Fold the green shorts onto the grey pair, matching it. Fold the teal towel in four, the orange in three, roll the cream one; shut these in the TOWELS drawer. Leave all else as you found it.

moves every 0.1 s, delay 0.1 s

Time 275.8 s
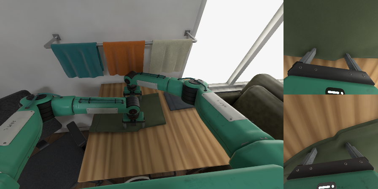C546 R484661387500600501600500504100e558585334 L487660332499600500600501504100e399587314 E494546

hold
hold
R500504499500500500495 L500503499500500499495
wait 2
R501504499 L501504500
R501504499500500500494 L501504500500500500494
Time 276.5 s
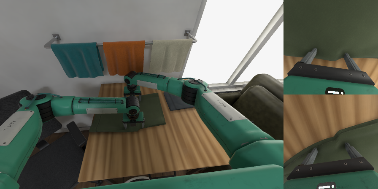C546 R484661387500600501600500504096e558585334 L487660333500600500600500504095e399587314 E494546

L500503499
L500503499
hold
R501504499500500500494 L500504499500500499495
hold
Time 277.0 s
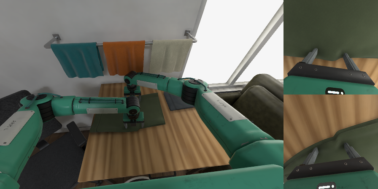C546 R484661387500600501600500504085e558585334 L487660333500600500600500504086e399587314 E494546

L500503499
hold
R501504499500500500495 L500504499500500499494
hold
hold
L501503499
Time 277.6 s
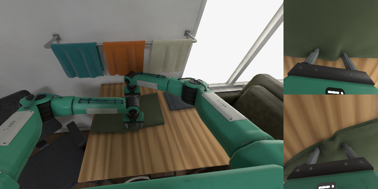C546 R484661387500600501600500504081e558585334 L487660333500600501600500504080e399587314 E494546

R501504499500500500494 L501503499500500500495
hold
L500504499
hold
R501504499500500500494 L500503499499500499494
hold
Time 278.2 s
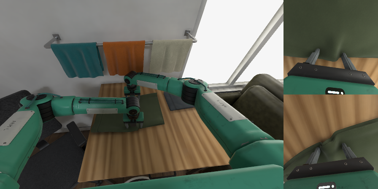C546 R484661387500600501600500504076e558585334 L487660333499600501600501504076e399587314 E494546

L500504499
hold
R501504499500500500494 L500504499500500500494
hold
hold
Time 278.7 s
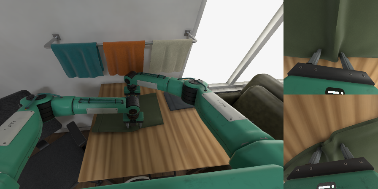C546 R484661387500600501600500505065e558585334 L487660333499600500600501504066e399587314 E494546

hold
R501504499500501500494 L500503499500500499494
hold
L501504499
hold
R501505499500500500495 L500504499500500500494
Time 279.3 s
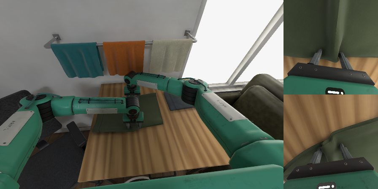C546 R484661387500600501600500504060e558585334 L487660333500600500600500504060e399587314 E494546

hold
L500503499
R501504499
R501504499500500500494 L500504499500500499495
hold
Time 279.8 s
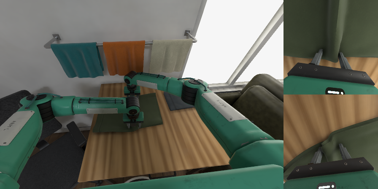C546 R484661387500600501600500504050e558585334 L487660333500600501600500504051e399587313 E494546

hold
hold
R501505499500500500494 L501504499499499500494
hold
R501504498
L500503499
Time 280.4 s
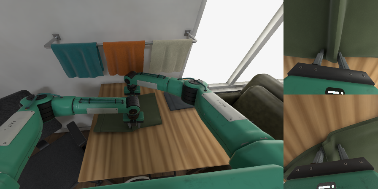C546 R484661387500600501600500504045e558585334 L487660333499600500600501505046e399587314 E494546

R501504499499500500495 L500503499500500499494
L500504499
R501505499500500500500
L500504499500500500500
R501504499500500500494 L500504499500500500494
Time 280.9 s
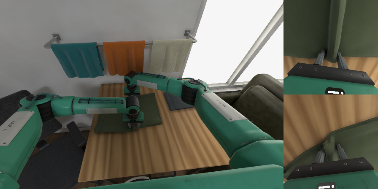C546 R484661387500600501600500504041e557585334 L487660333500600500600500504041e399587313 E494546

hold
hold
hold
R501505499500500500494 L500504499500500500494
hold
R501504499
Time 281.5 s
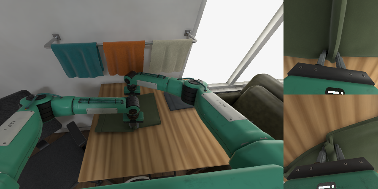C546 R484661387500600500600500504031e557585334 L487660333500600501600500504031e399587314 E494546

hold
R501504499500500500494 L500503498499500500493
L500504498
R502505499 L500504499500500500500
hold
R501504499500500500494 L500504499500500500494
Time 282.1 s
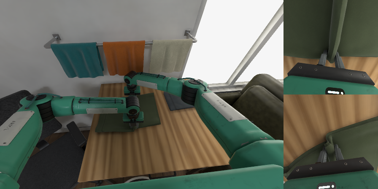C546 R484661387500600501600500504026e557585334 L487660333500600500600500504026e399587313 E494546

hold
hold
hold
R501505499500500500493 L500504498499500500493
hold
hold
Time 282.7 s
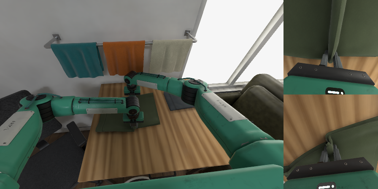C546 R484660387500600501600500504016e557585334 L487660333500600500600500504017e399587313 E494546

R501504499
R501504499500500500494 L499504499500500500493
hold
hold
R502505499
R502505499500500500493 L499504498500500501493
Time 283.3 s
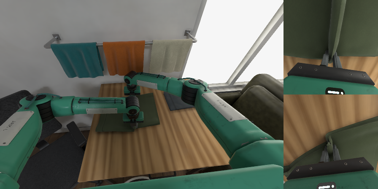C546 R484660387499600501600501504014e558585334 L487660333500600501600499504014e398587313 E494546

hold
R501504499
L499504499499500500500
R501505499500500499494 L499504499499500500494
hold
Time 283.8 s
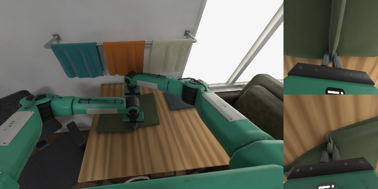C546 R484660387499600501600501504011e558585334 L487660333501600501600499504010e398587313 E494546

L499505498500500501495
R501504499 L499504498500500501495
L499504498499500501495
hold
hold
